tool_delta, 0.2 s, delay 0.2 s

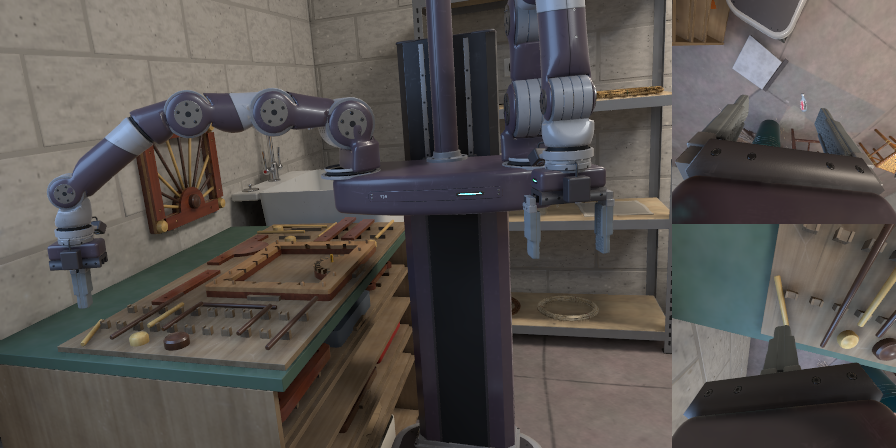R -543 345 1032, -6 100 -1, 99 6 10, 0. L 335 259 812, 0 100 -1, 100 0 -4, 94. Base. Camera 435, -2 22 97, 99 10 0

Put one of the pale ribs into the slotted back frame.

R500500500500500500521 L500500500500500500500 B500500500
